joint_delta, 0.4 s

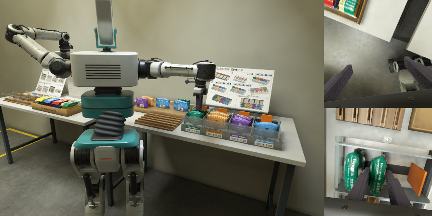R joints 85 132 -94 125 -92 82 -67, 150 -542 102, 0 -1 -100, 87 -50 0, 40. L joints -23 125 35 108 123 -87 34, 396 332 291, 0 0 -100, 0 -100 0, 128. Torso joints 363. Base. Camera -1118 -205 531, 95 -8 -30, -7 -100 2

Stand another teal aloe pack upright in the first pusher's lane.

R499499494499497493500506 L500501500500500500500500 B500500500
